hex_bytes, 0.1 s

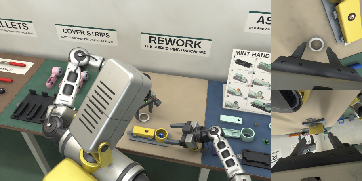R 115 943 715, -82 42 38, -39 7 -92, 76. L 0 968 861, 0 100 0, -82 0 -57, 70. Base. Camera 1004, -3 69 73, 100 4 0

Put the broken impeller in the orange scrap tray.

82780588D8007E48504F27FF8007E68008008005D3800800800
